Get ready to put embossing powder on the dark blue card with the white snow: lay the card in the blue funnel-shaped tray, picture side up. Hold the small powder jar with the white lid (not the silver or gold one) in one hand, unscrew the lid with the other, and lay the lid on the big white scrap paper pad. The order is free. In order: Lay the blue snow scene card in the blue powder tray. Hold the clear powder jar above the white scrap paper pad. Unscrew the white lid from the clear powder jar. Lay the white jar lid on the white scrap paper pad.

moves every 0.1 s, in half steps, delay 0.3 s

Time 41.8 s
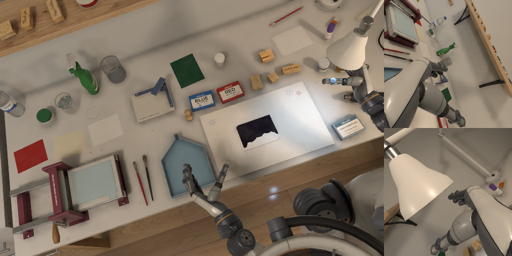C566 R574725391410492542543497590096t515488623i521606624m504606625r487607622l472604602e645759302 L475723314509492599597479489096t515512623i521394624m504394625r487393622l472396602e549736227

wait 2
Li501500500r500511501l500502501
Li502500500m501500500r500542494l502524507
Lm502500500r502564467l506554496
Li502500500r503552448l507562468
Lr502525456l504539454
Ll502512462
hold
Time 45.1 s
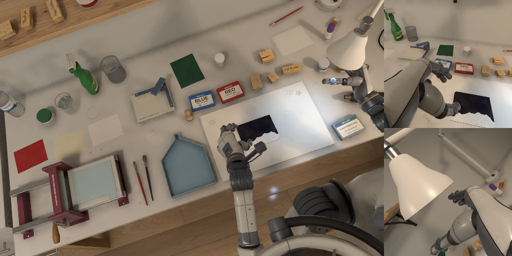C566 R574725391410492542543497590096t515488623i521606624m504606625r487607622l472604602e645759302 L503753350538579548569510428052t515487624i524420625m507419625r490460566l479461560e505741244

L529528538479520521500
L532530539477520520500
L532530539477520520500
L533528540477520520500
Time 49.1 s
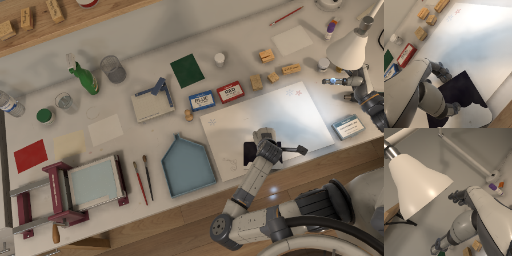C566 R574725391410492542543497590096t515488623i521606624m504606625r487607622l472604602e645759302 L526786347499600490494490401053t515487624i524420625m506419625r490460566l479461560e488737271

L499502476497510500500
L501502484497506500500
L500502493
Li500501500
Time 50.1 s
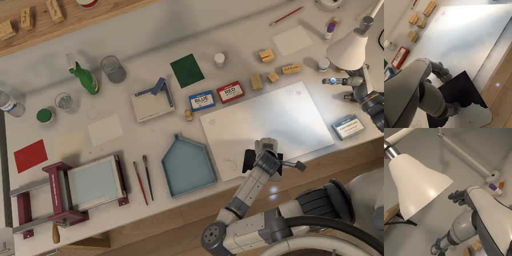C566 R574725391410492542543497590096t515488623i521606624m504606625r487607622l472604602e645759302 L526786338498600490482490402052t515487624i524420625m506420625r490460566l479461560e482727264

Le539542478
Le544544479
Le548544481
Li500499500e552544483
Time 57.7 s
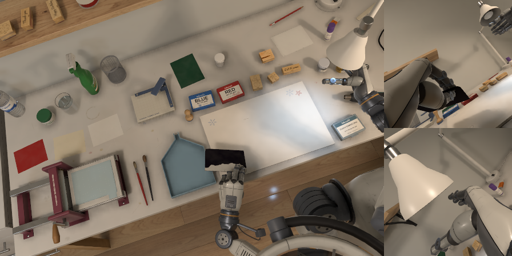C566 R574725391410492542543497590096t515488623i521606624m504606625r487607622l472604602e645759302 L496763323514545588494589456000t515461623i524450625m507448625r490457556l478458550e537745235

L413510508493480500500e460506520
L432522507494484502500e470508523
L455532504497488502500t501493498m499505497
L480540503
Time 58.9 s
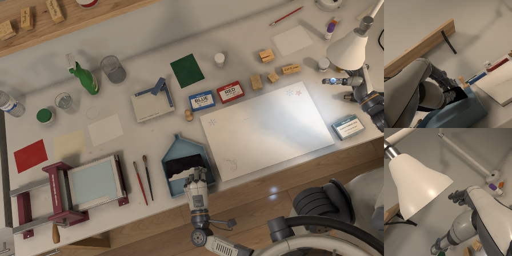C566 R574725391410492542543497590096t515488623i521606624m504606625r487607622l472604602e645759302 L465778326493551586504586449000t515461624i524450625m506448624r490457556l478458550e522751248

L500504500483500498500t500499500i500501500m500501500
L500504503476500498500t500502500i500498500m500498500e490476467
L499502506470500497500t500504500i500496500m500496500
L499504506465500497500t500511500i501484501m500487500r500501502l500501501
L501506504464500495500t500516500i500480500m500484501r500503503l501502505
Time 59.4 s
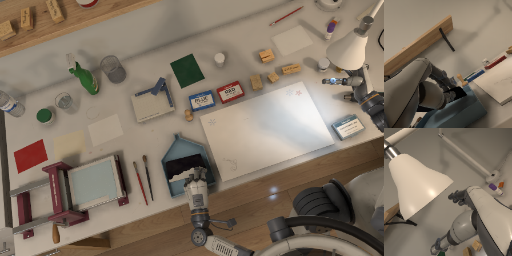C566 R574725391410492542543497590096t515488623i521606624m504606625r487607622l472604602e645759302 L465779326493558581505581442000t515463624i524449625m506448625r490457556l478458550e520748244

L501504502462500496500t500511500i500485500r500501505l500501504
L503502498463500498500t500504500i499494499r500501503l501502504
L507500490465500497500r500499505l500501504
L509498483465498497500m500499500r500501505l501501504
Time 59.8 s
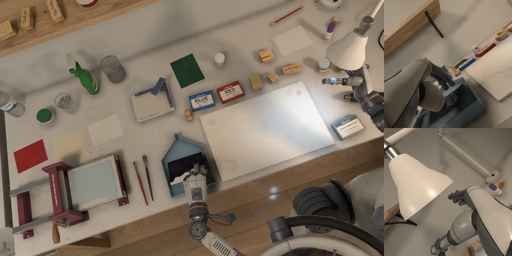C566 R574725391410492542543497590096t515488623i521606624m504606625r487607622l472604602e645759302 L465780326495575566506566425021t515472624i524436626m506437625r490458557l478459552e516742238

L508494481470500497500r500501505l501500503
L508486484480500497500t500506500i500494500m500493500e476448488
L504470492492500499500t500513500i500487500m500487500l500500501e497472487
L502452499e507488490
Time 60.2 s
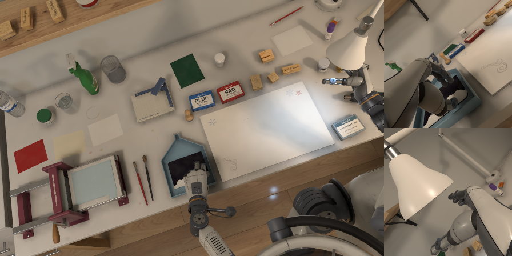C566 R574725391410492542543497590096t515488623i521606624m504606625r487607622l472604602e645759302 L466781323496590543508543410031t515476624i523430625m506431625r490459563l478461558e505726231

L501444502e512494489
L500446500e510496490
L502466499e506498495
Le502500499
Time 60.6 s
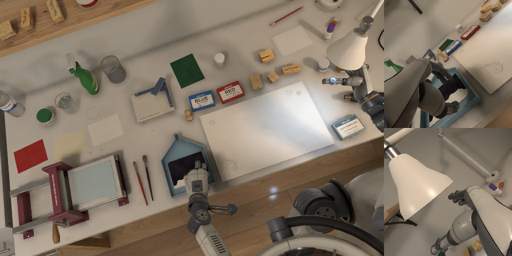C566 R574725391410492542543497590096t515488623i521606624m504606625r487607622l472604602e645759302 L467775321497594535508535407052t515486624i523419625m506420625r490460566l479461559e502718228

hold
hold
L503492543504490489500t500505500i500495500m500495500e481514522
L508484587506482478500e464528542
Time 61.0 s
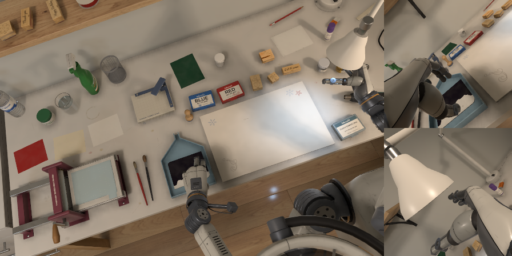C566 R574725391410492542543497590096t515488623i521606624m504606625r487607622l472604602e645760302 L467768321497594535508535407057t515489624i523417625m506417625r490460566l478461559e504718227

L510480606508478474500e458534554
L510480603511476474500e456526558
L510478603511476474500e455520562
L513478603509476473500e462528569
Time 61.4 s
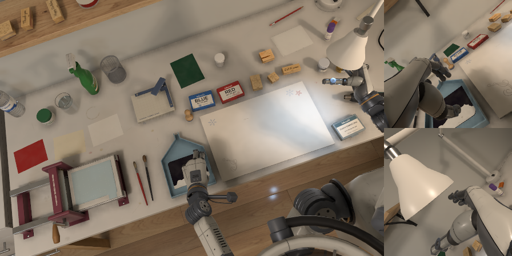C566 R574725391410492542543497590096t515488623i521606624m504606625r487607622l472604602e645759302 L468766330502593537517536408064t514493624i523414625m506414625r490460566l478461559e500721231

L513480603509476473500e477546578
L512482602511476474500
L512482604512476473500
L512482604512476473500
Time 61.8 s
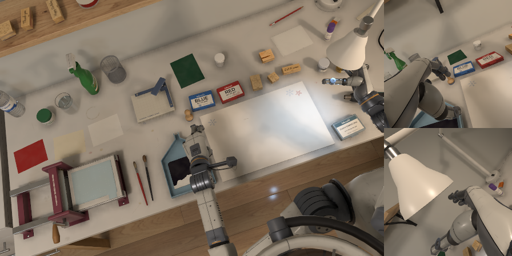C566 R574725391410492542543497590096t515488623i521606624m504606625r487607622l472604602e645759302 L471761352513589544540536415067t514494624i523412625m506413625r490460566l478461559e491726245

L513482603509476473500
L514482605509476473500
L513484603511476474500
L515484602511478474500
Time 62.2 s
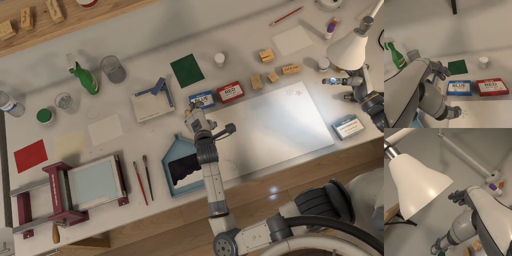C566 R574725391410492542543497590096t515488623i521606624m504606625r487607622l472604602e645759302 L474757375522582553560532427067t514494624i523412625m506413625r490460566l478461559e490738265

L516484603508478474500
L517484605508476474500
L517484605509476473500
L516484603511476474500
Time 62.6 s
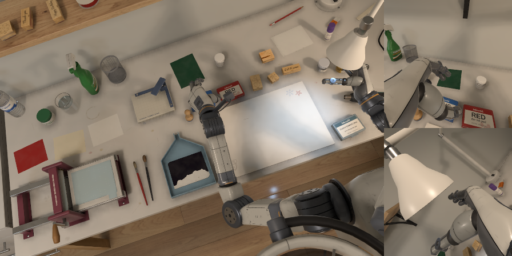C566 R574725391410492542543497590096t515488623i521606624m504606625r487607622l472604602e645759302 L477752397527573563577523441067t514494624i523412625m506413625r490460566l478461559e498746289

L517484605509476473500
L519486594509480476500e530450583
L513492560505488486500e511462547
L507498522502494496500
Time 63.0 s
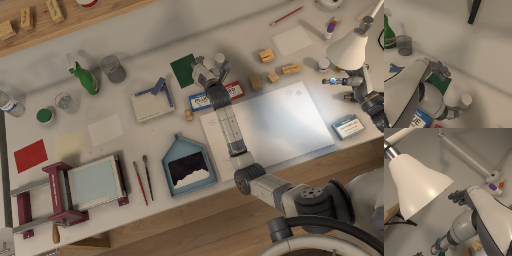C566 R574725391410492542543497590096t515488623i521606624m504606625r487607622l472604602e645759302 L480748420529562573590509456067t514494624i523412625m506413625r490460566l478461559e508744313

hold
hold
L500502500
hold
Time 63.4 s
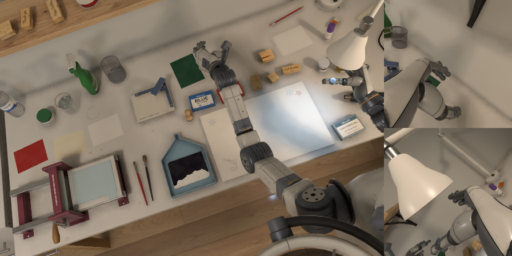C566 R574725391410492542543497590096t515488623i521606624m504606625r487607622l472604602e645759302 L482745433528556578594500466067t514494624i523412625m506413625r490460566l478461559e512737324

L500502500
L500502500
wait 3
R500504500 L500504500
R500514500e500514500 L500514500e498512501
R500528500e501530502 L500528500e498528501
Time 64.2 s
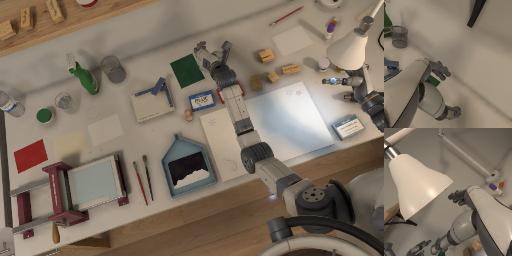C566 R574725391410492542543497590096t515488623i521606624m504606625r487607622l472604602e645759302 L482746433528556578594500466067t514494624i523412625m506413625r490460566l478461559e512737324

R500542500e500540500 L500542500e500540500
R500550500e497542492 L500550500e502542499
R500550500e497542492 L500552500e502542499
R500542500e499540498 L500544500e500540500
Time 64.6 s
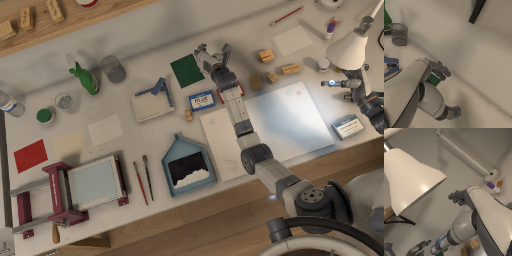C566 R574731391410492542543497590096t515488623i521606624m504606625r487607622l472604602e645765302 L482752433528556578594501466067t514494624i523412625m506413625r490460566l478461559e512742324

R500540500e501540502 L500540500e500540500
R500540500e501542502 L500538500e500540500
R500540500e501542502 L500540500e500540500
R500540500e500540500 L500540500e500540500
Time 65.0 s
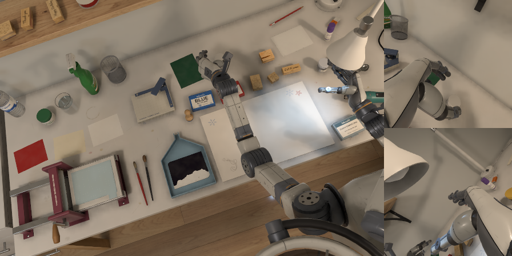C566 R574740391410491542543497590096t515488623i521606624m504606625r487607622l472604602e645771301 L482761433528556578594500466067t514494624i523412625m506413625r490460566l478461559e512749324

R500540500e500540500 L499540498e500540500
R500540500e500540500 L499540498e500540500
R500534500e501540504 L500534500e498538501
R500522500e503536510 L500522500e497532502
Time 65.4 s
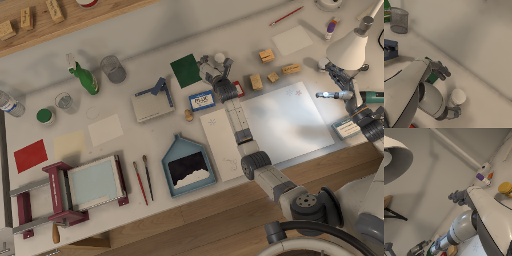C566 R574750391410492542543497590096t515488623i521606624m504606625r487607622l472604602e645782301 L482771433528556578594501466067t514494624i523412625m506413625r490460566l478461559e512760324

hold
hold
hold
hold
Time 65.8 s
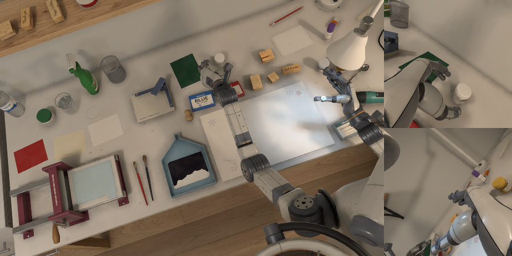C566 R574755391410492542543497590096t515488623i521606624m504606625r487607622l472604602e645789302 L482776433528556578594500466067t514494624i523412625m506413625r490460566l478461559e512766324

hold
L507516515
L510530530e499480518
L511534534
L507532530
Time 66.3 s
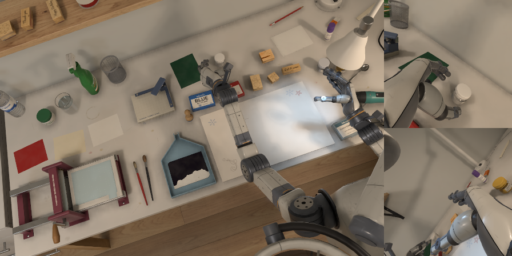C566 R574755391410492542543497590096t515488623i521606624m504606625r487607622l472604602e645789302 L482776434528556578594501466067t514494624i523412625m506413625r490460566l478461559e512766325

L509528526
L507524520
L505522514
L503520510
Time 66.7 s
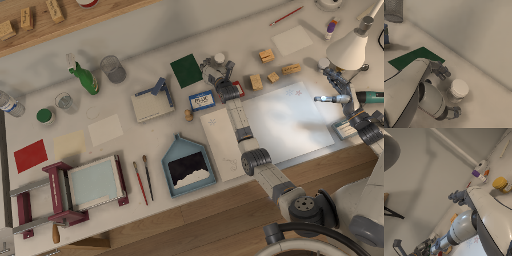C566 R573755391410492542543497590096t515488623i521606624m504606625r487607622l472604602e645789302 L484782440528556578594500466067t514494624i523412625m506413625r490460566l478461559e513761329

L502512506
L501508502499500498500
hold
hold
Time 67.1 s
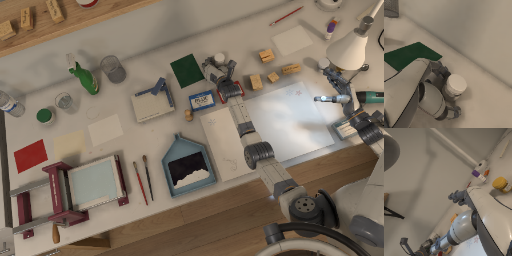C566 R574755391410492542543497590096t515488623i521606624m504606625r487607622l472604602e645789302 L485786443528556578594501466067t514494624i523412625m506413625r490460566l479461559e515757332

L502502503t501493500i500506500m500505500
L503498508
L503498508i500506500m500505500
Lt500495500i500505500m500505500
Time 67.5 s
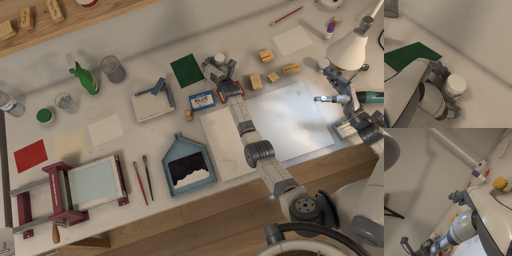C566 R574755391410491542543497590096t515488623i521606624m504606625r487607622l472604602e645789302 L485786444528556578594501466067t514494624i523412625m506413625r490460566l479461559e515757333

Lt500496500i500505500m500505500
Lt500496500i500505500m500505500
Lt500496500i500505500m500505500
Lt500496500i500504500m500505500
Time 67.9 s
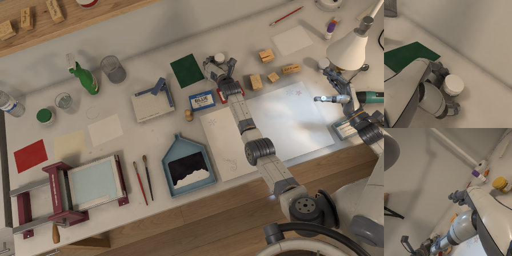C566 R574755391410492542543497590096t515488623i521606624m504606625r487607622l472604602e645789302 L486786445528556578594500466053t515487624i523419625m506418625r490460566l479461559e516755334

Lt500496500i500504500m500505500
Lt500497500i500504500m500505500
Lt500497500i500504500m500505500
Lt500501500i500504500m501500500
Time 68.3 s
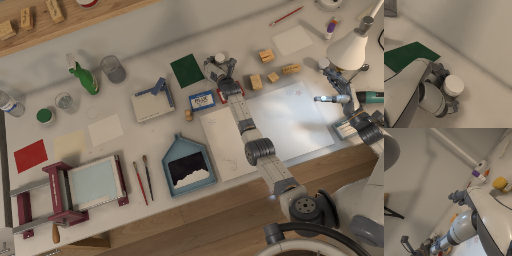C566 R574755391410492542543497590096t515488623i521606624m504606625r487607622l472604602e645789302 L486786445528556578594500466042t515482624i523425625m506425625r490460566l479461559e516755334

Lt500495499i500501500m500502499
Lt500489498i500502499m500504498r500500497l500499498
Lt501484497i499504499m500507498l501500497
Li499505499r500500497l501499497
Li499507499m500508498r500500497l501499498
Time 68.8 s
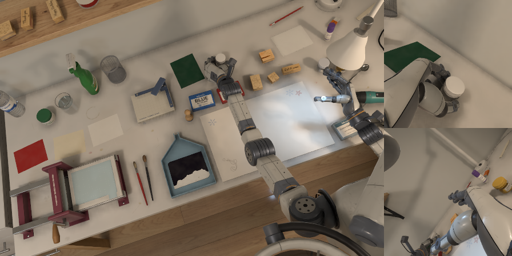C566 R574755391410492542543497590096t515488623i521606624m504606625r487607622l472604602e645789302 L486786445528556578594500466038t515481624i524429625m506428625r490460566l479461559e516755334

Lr500500497l500500498
Lr500500497l500500498
Lr500500497l500500498
hold
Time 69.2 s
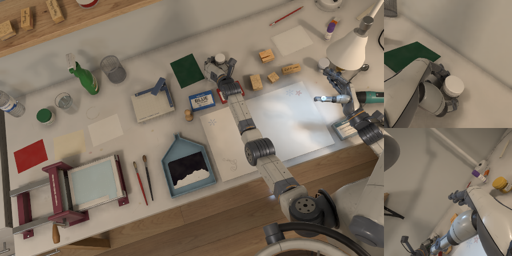C566 R574755391410492542543497590096t515488623i521606624m504606625r487607622l472604602e645789302 L485786445528556578594500466036t516479624i523429625m507429625r490460562l479460556e516755334

Rr500499500 Lr500499497l500499498
Ri501500500m501500500r500480501l501492504
Ri502500500m502500500r501448487l503463506
Rr502437457l507439486 Lr500499499l500499498
Ri502500500r502457447l506445457
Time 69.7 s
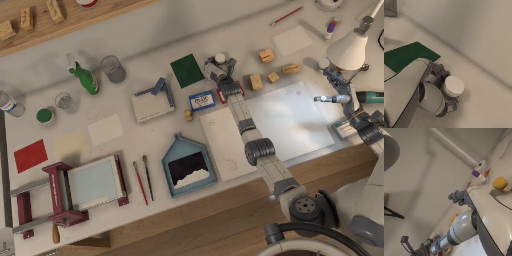C566 R574755391410492542543497590096t515488623i521606624m504606625r487606622l472604602e645789302 L485786445528556578594500466036t516479624i523429625m507429625r490460558l479459553e516755334

Rr502485460l505473453
Rr501498486 Lr499499499
Rr500500498l500501491
Rr500500498 L500498500
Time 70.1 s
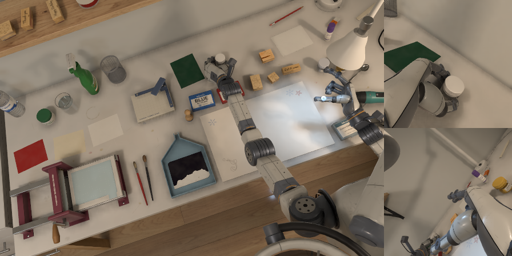C566 R574755391410492542543497590096t515488623i523605624m506606625r489540576l480539578e645789302 L486786445528556578594500466036t516479624i523429625m507429625r490459557l478458551e516755334

R500490500r500501496l500500498e500490500 L500490500e500490500
R500474500r500500498l500500499e500474500 L500474500e500474500
R500460500r500500498e500462500 L500460500e500460500
R500462500e500460500 L500460500e500460500
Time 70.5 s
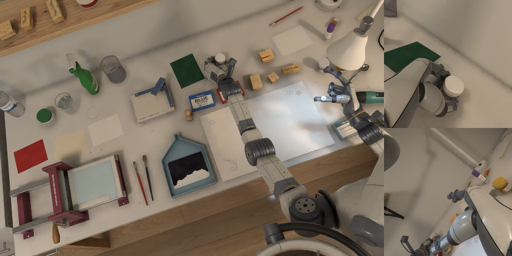C566 R574754392410492542543497590096t515488623i524605624m506606625r490540568l479539560e645788302 L486785445528556578594500466036t516479624i523429625m507429625r490458556l478458551e516754334

R500472500e499470498 L500472500e500470500
L500488500e500486500
R500498500
hold
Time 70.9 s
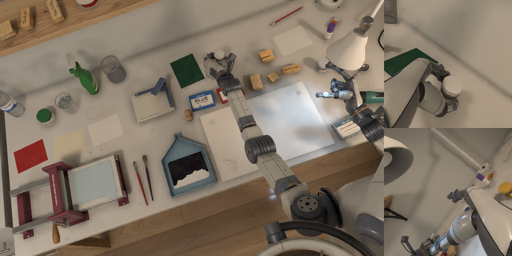C566 R573746391410492542543497590096t515488623i524605624m506606625r490540566l479539560e645781302 L486777445528556578594500466035t516479624i523430625m507429625r490458556l478458551e516747334

hold
hold
R494502495502494489500t500506501i500491501m500493500 L505482484500510500500
R486504491503490480500t500512501i500485501m500488500 L515466466500522500500
R480506487503488475500t500513501i500486501m500488500 L522460456500528500500
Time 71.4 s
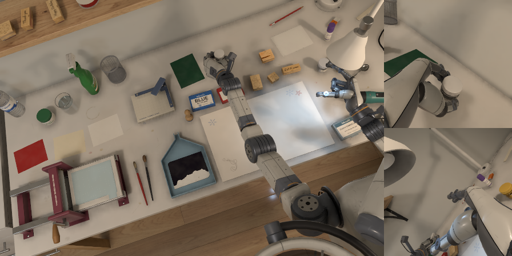C566 R573746391410492542543497590096t515488623i524605624m506606625r490540566l479539560e645780302 L486777445528556578594500466035t516479624i523430625m507429625r490458556l478458551e516746334

R478508484504486469500t500513500i500489500m500488500 L526464452500532500500
R478508484505484466500t500512500i500496500m500488500 L531472449500538500500
R475510484505482466500t500506500i500497500m500494500 L532482446500540500500
R475510484506482468500t500505500i500496500m500495500 L530490447500538500500
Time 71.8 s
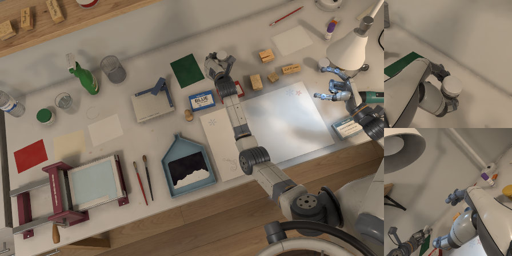C566 R569748389406508534533488594074t515502624i524589626m506593625r490540566l479539560e653778311 L490770436542556571586500449035t516479624i523430625m507429625r490458556l478458551e509755324

R475508484506484468500t500506500i500497500 L528494448502538499500
R475508484505484466500t500502500i500499500e517468568 L528498448502538499500
R474508482503482465500t500508500i500497500m500495500l500500499 L530500447500538500500
R474510482505482466500t500499500i500499500m501499500l501500500 L531498449500538500500
